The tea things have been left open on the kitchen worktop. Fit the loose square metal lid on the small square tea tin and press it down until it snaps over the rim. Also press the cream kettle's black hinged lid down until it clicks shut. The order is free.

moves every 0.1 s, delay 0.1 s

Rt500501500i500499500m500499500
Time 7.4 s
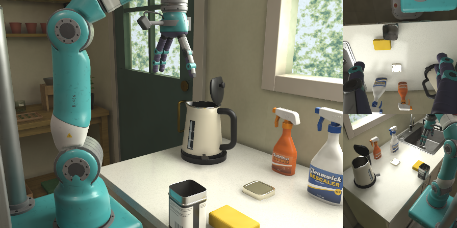C515 R500523433500600500439500580106t500437622i510562623m490562623e445502425

R503501506501499499500t500509500i500491500m500491500
R508504515502497498500t500512500i500488500m500488500
R514507526504495497500t500511500i500489500m500489500
R520509536506493496500t500509499i500490499m500490499
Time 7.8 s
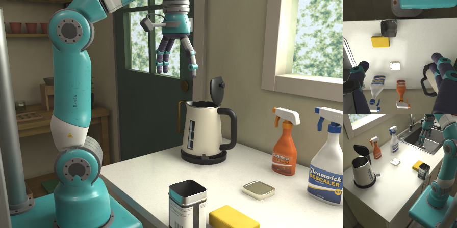C515 R502524436502600502437500578093t500446623i510553624m490553624e445502425

R523511543508491495500t500507499i500490499m500490499
R525512547509491494500t500506500i500489500m500489500
R526512547509491494500t500506500i500488500m500488500
R526512548508490494500t500506500i500488500m500488500
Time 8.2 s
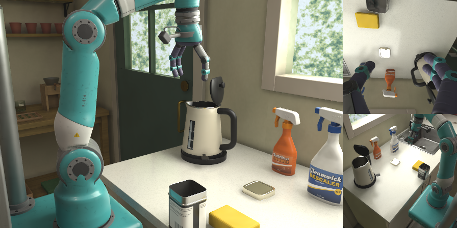C515 R513529457508599514427496569071t500455622i510540623m490540623e453502428

R526512548508490494500t500507500i500488500m500488500
R526512548509491494500t500508500i500488500m500488500
R526512548509491494500t500509500i500488500m500488500
R526512547509491494500t500509500i500488500m500488500
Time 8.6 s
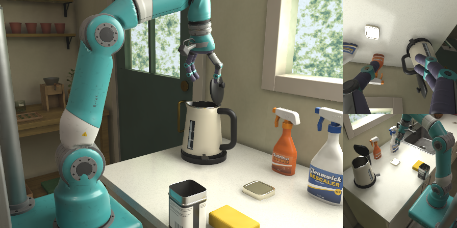C515 R523534476513596526418496558049t500463622i510526623m490526623e462504434

R527512548509490494500t500509500i500488500m500488500
R527512548509490494500t500512500i500488500m500488500
R527513548509491494500t500512500i500495500m500495500
R526513548509491494500t500512500i500494500m500494500
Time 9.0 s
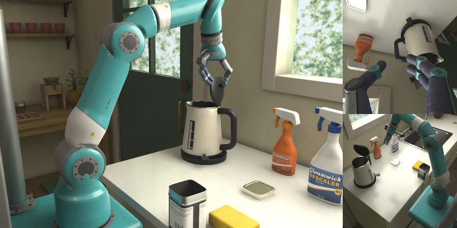C515 R533539494516592537412496547027t500473622i510515623m490515623e469508440

R525512546509491494500t500513500i500496500m500496500
R525511544509491494500t500503499i500496499m500496499
R521509537507493495500t500512495i500488496m500488496
R516507528505495496500t500503499i500498499m500498499
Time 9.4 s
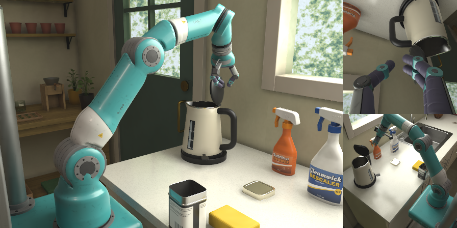C515 R544544514517585550406499534009t500485621i510509623m490509623e483519451

R509503516504497498500t500511496i500493497m500493497
R504501507t500499503i500504502m500504502
Rt500501500i500499500m500499500
Rt500506497i500495498m500495498
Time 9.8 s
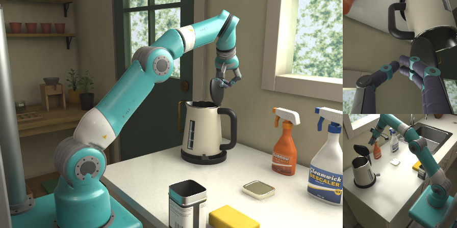C515 R546545518517583553405500532001t500491621i510506622m490506622e486522454

Rt500499501i500503501m500503501
R496500502
R488501507
R481502512499501500500
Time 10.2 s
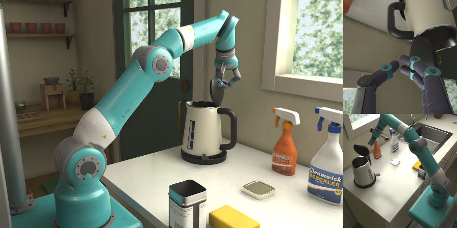C515 R546545519517583553405500532002t500491621i510507622m490507622e485522454

R477502515
R476503516499501500500
R475504517499501501500
R474507517498502501500
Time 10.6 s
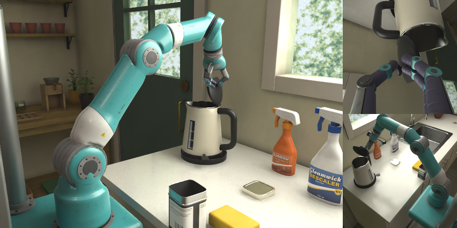C515 R536546525518584552406500533005t500490622i510509623m490509623e479517454

R473512517498502501500
R474516516498503501500
R477518516497503501500
R482520515
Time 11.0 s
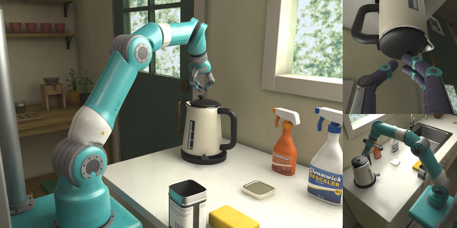C515 R525551532519585549407500537005t500490622i510509623m490509623e472515456

R488521512498502501500
R493519507
R497516504
R500514502
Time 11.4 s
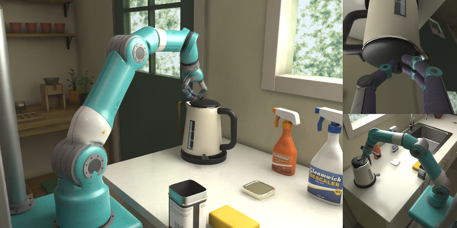C515 R521560537519587546408500539005t500490622i510509623m490509623e470515459

R501513502
R502510502i500501501
R503509502i500502502
Ri500503503
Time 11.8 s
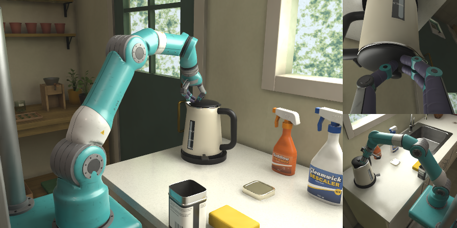C515 R520563537519586547408500539004t500490622i510508621m490509623e470515459

Ri500504503
hold
R503509501i500504503
R503512502i500505504
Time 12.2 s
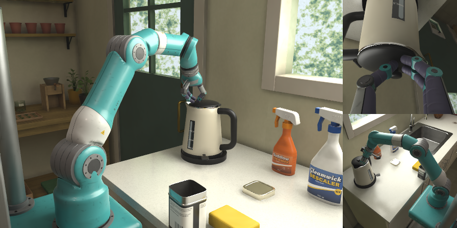C515 R520563537519586547408500539004t500490622i510508621m490509623e470515459

R504513503
R504513503i500506505
Ri500508506
hold
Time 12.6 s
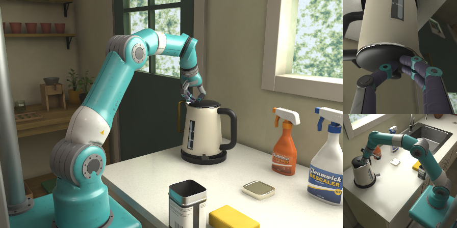C515 R520563537519586547408499539004t500490622i510506620m490509623e470515459

Ri500509507
Rt500499500i500510507
Rt500498500i500513507m500502500
R504506502t500490500i500524506m500510500
R502494500t500482500i500534505m500518500
R497486496499501500500t500475500i500546501m500525500
R491482490499502500500t500472500i500552494m500529500
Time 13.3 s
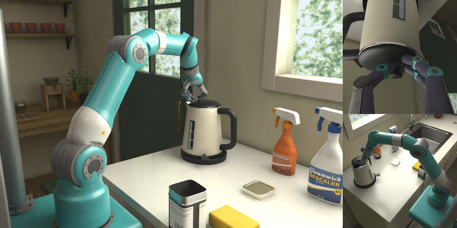C515 R521561537519587546408500539029t500478622i510525626m490520623e469515458

R489480477498504501500t500475500i500529495m500530500
R489479465497507502500t500477500i500512498m500524500
R496488457496509503500t500484499i500498501
R506501453496510503500m500507499
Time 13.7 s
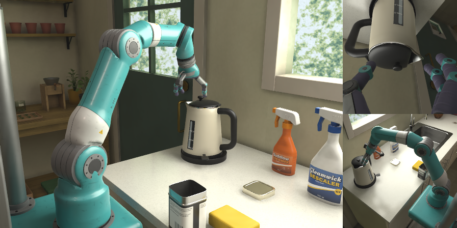C515 R517554529520588543410499544088t500452623i510560621m490549624e465510453

R518517456496510503500
R525527461496508503500t500499500
R529533467496507503500i500499500
R530535469496507503500
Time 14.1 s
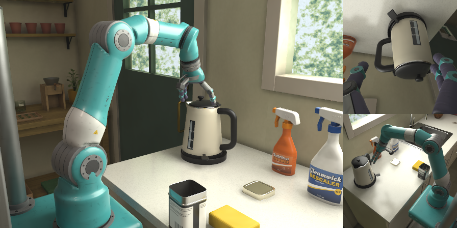C515 R524561509522591535417498556099t500443622i510557623m490556623e464507444

R530535470496507502500
R529534470497507502500
R529534470497507502500
R530535470497507502500
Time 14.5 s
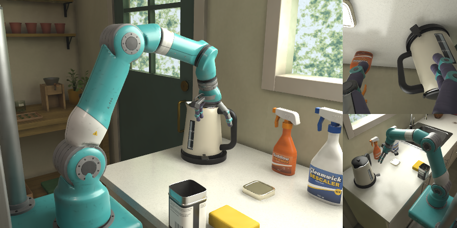C515 R534573498521593529423498563099t500443622i510556623m490556623e470509444

R530535470496507501500
R530535470496507502500
R529535470497507502500
R530535470497507502500
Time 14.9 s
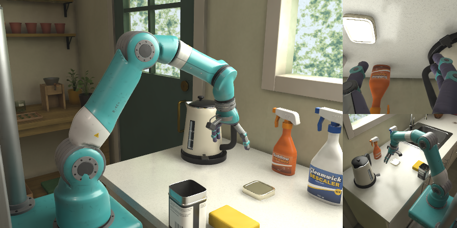C515 R546588485520595523429498571099t500443622i510556623m490556623e479513443

R528533471497507501500
R527531472497506501500
R522526477497505501500
R517520483498504501500
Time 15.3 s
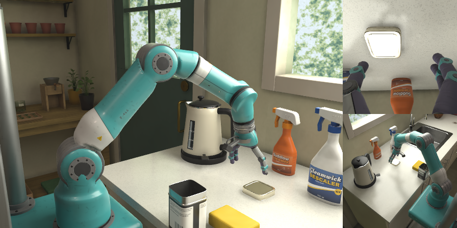C515 R558602473520597517436499577099t500443622i510556623m490556623e490521442

R510512490
hold
hold
hold
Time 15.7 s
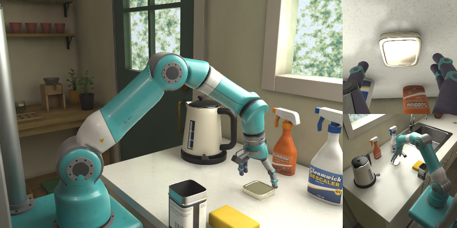C515 R563608468519597515439500579099t500443622i510556623m490556623e495525441

R501501501
R502507502
R503513503
R503517503
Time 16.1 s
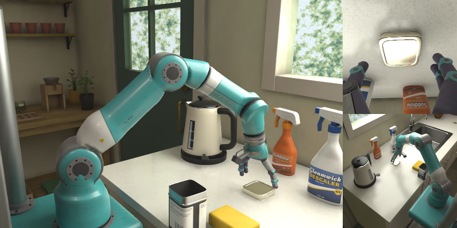C515 R563608468519597515439500579099t500443622i510556623m490556623e496525442

R503517503
R501516501
R501512501500501500500
R500507500
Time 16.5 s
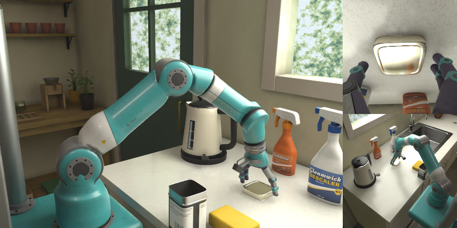C515 R564616469519597515439500579099t500443622i510556623m490556623e499529443

hold
hold
hold
Rt500509500i500491500m500491500
Rt500512500i500487500m500488500
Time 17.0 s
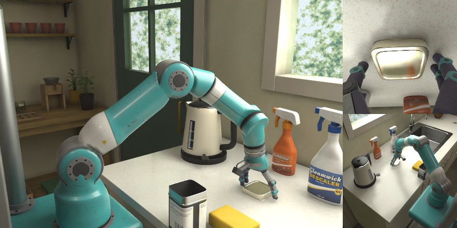C515 R564617469519597515440500580096t500444622i510555623m490554623e499530443

Rt500511500i500487500m500488500
Rt500508500i500487500m500488500
Rt500500501i500499500m500499500
Rt500507502i500492501m500492501
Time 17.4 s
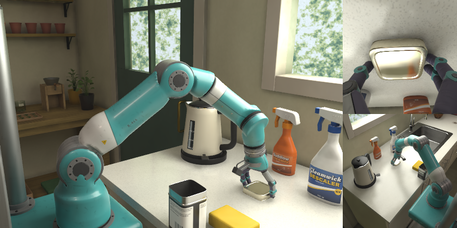C515 R564617469519597515440500580078t500452622i510544623m490544623e499530443

Rt500521501i500483500m500484500
R500501500t500532498i500476499m500476499
hold
Rt500534495i500473497m500473497
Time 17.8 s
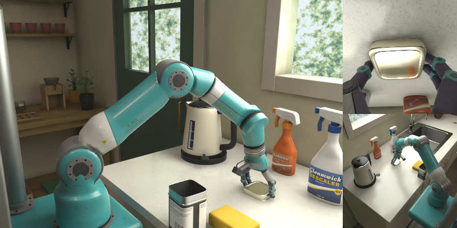C515 R564617469519597515440500580076t500453623i510543623m490543623e499530443

hold
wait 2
R499491499
R497480497
R489470490
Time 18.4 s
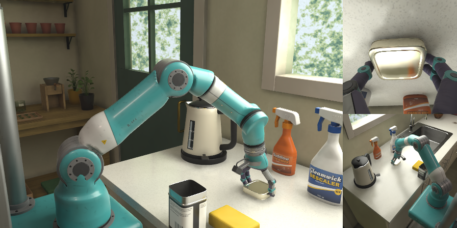C515 R564615469519597515440500580075t500453623i510543623m490543623e498529443

R480466481500501500500
R473465475500502500500
R469466473
R467469471500501501500
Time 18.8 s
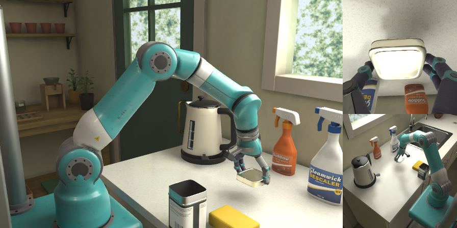C515 R556601461520597515441500581075t500453623i510543623m490543623e489519438

R466471469499502501500
R465474468
R463477467500502501500
R462481466500502501500
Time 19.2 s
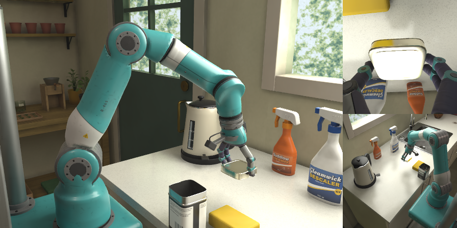C515 R539588447520597514443500582075t500453623i510543623m490543623e469506429

R462484465
R461488465499502501500
R461492464
R462496465499502500500
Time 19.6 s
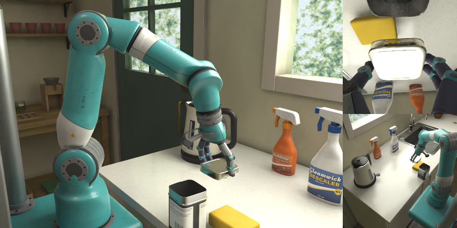C515 R525583435521597513445500584075t500453623i510543623m490543623e455503426

R465499468
R472500475500502501500
R481501483
R491501491
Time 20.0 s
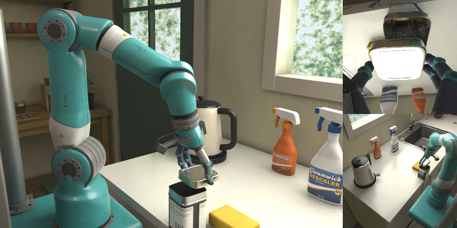C515 R512583422521597513448500585075t500453623i510543623m490543623e440502426

hold
R500500499
R500500500499500500500
hold
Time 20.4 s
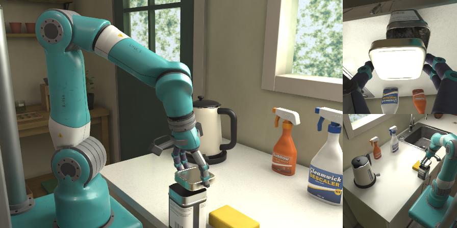C515 R511583421521597513447500585075t500453623i510543623m490543623e440502426

hold
R495503503
R490506506500501500500
R489509507
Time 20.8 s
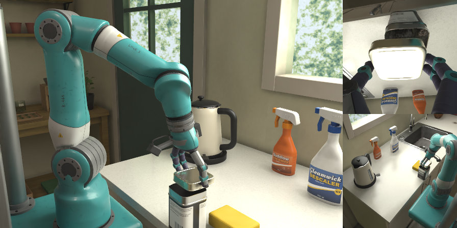C515 R509584423521597512448501585075t500453623i510543623m490543623e438502426

R493511505
R497511502
R499510500
R500508500
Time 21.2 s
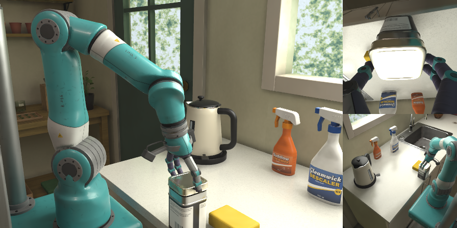C515 R507588424521597512448501586075t500453623i510543623m490543623e437502426

R500507500
R500507500
R500506500
R500504500
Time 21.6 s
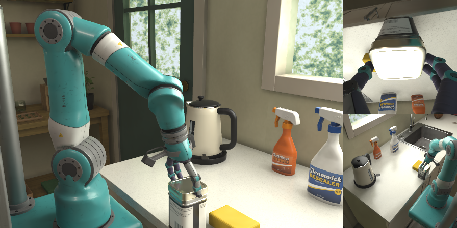C515 R507591424521597512448501586075t500453623i510543623m490543623e440502426

hold
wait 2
Rt500494500i500500501m500500501
Rt500491500i500500501m500500501
Ri500499500m500499500
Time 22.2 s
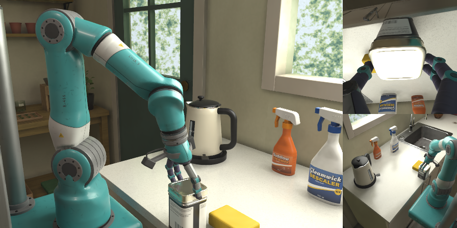C515 R507592424521597512448501586078t500451623i510543624m490543624e440502426

Rt500491499i500499500m500499500
Rt500492498
Rt500497500
hold
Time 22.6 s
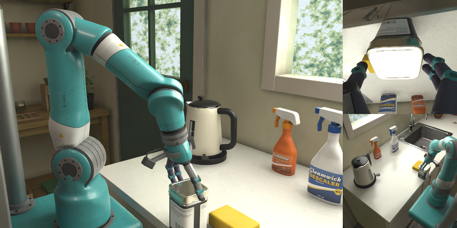C515 R507592424521597512448501586088t500440622i510542624m490542624e440502426

Rt500502501
Rt500503500
Rt500503500
Rt500503500
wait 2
R499498501
R499494502
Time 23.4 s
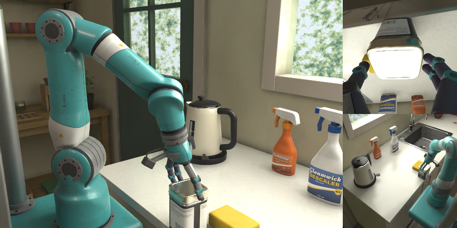C515 R507592424521597512448501586083t500445622i510542624m490542624e440502426

R499487502
R500483501
R500487500
R500495500
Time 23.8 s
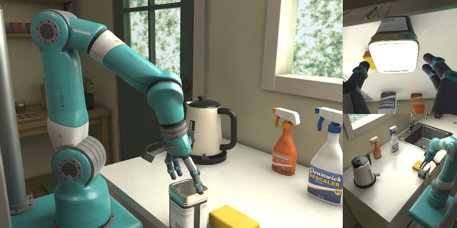C515 R507587424521597512448501586083t500445622i510542624m490542624e437502426

hold
hold
R501501500500500501500t500507500i500497499m500498499
R503501499500500502500t500517500i500489500m500490500
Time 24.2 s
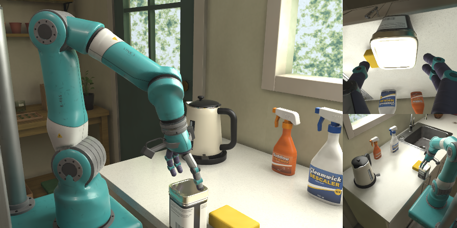C515 R507586424521597512448500586083t500445622i510542624m490542624e436502426

R504502499499500503500m500490500
R504502499499500503500t500513500i500488500m500488500
R504502500499500503500t500508500i500489500m500488500
R503502499499500504500t500506500i500495500m500495500
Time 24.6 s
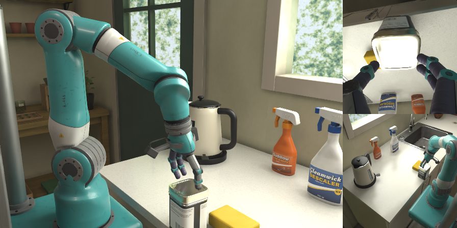C515 R508587424517598511448499586055t500461623i510531624m490532624e439502426

R503502499499500504500t500506500i500495500m500495500
R503502499500500503500t500508500m500497500
R502503500t500502499i500496499m500496499
R501505500t500512497i500489497m500489497
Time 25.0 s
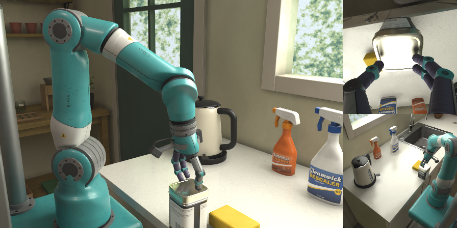C515 R509588424512599511448497586041t500469623i510525623m490525624e444502425

R500507500t500505500i500499500m500499500
R500509500t500510499i500494499m500494499
R500511500t500501501i500504501m500504501
R501514501i500505502
